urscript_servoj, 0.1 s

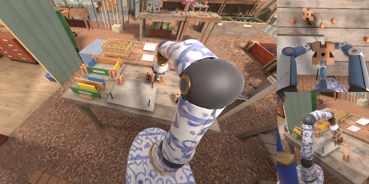R joints -7 7 -10 104 -5 49 136, 537 -40 201, 35 -10 -93, -69 -70 -18, 52, tips 0 -38 146, 33 21 146, -21 13 144. Torso joints 483. Base. Camera 17 146 642, 64 -5 -77, -7 -100 0
servoj([-0.1241, 0.1140, -0.1763, 1.8115, -0.0858, 0.8613, 2.3785])
rq_move(162)
set_thumb([0.000, -0.038, 0.146])
set_index([0.033, 0.021, 0.146])
set_middle([-0.021, 0.013, 0.144])
set_torso([0.483])
set_base([0.000, 0.000, 0.0000])

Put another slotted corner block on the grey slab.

servoj([-0.1783, 0.0860, -0.1499, 1.8611, -0.1306, 0.8653, 2.4873])
rq_move(189)
set_thumb([0.001, -0.016, 0.138])
set_index([0.011, -0.007, 0.133])
set_middle([-0.018, 0.012, 0.143])
set_base([0.000, 0.000, 0.0002])
